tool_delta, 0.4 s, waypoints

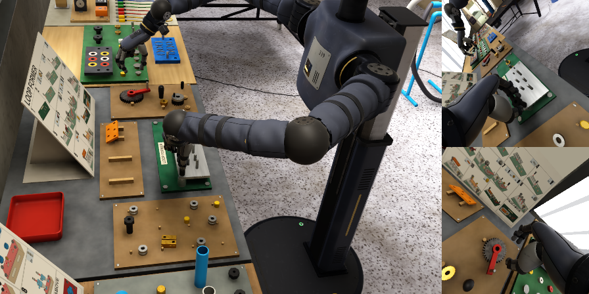R -246 777 1456, 0 100 0, -93 0 -36, 42, tips 15 18 124, 24 75 125, 6 75 125, -10 40 66, -21 39 60. L -42 808 988, 0 100 -1, 6 -1 -100, 16, tips 16 -31 124, 23 -62 125, 5 -62 125, -10 -43 56, -22 -42 51. Base. Camera 890, 5 60 80, 100 -8 0

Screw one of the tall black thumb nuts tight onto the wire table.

R500500501500500500499i500500500m500500500r500500499l500500500 L500498500500499602485t500480492i499511496m501510496r500500500l500500501 B500500500
